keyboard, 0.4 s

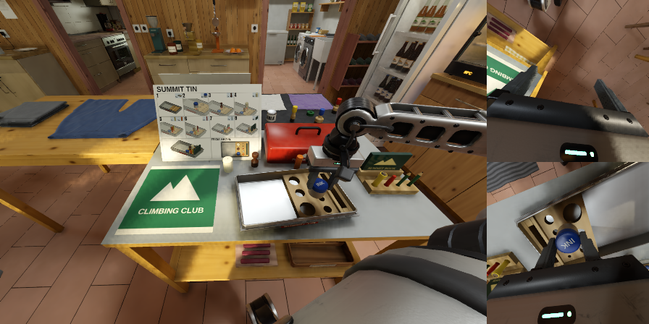R 216 360 292, 0 100 1, -100 0 5, 44. L -425 282 33, 0 100 0, -91 0 -41, 110. Base. Head -24 43. Camera 470, 0 68 73, 100 0 0

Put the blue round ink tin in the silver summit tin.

R> a17 f22 s22 q9 x10
